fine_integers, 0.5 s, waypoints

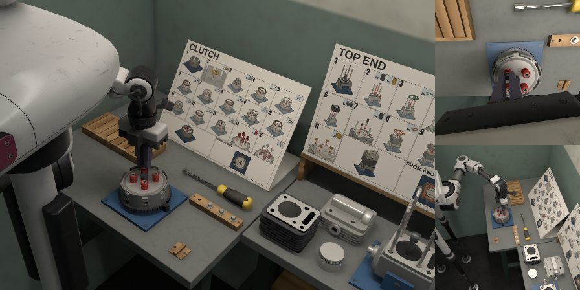R 572 10 906, 0 0 -100, 1 -100 0, 9. Base. Camera -182 -522 1643, 74 33 -59, 45 -89 6
57199,952,90632,-31370,-128,-24,900,0,0,0

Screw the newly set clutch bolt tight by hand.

57155,1039,90619,-26024,17497,38,0,-6,2,0
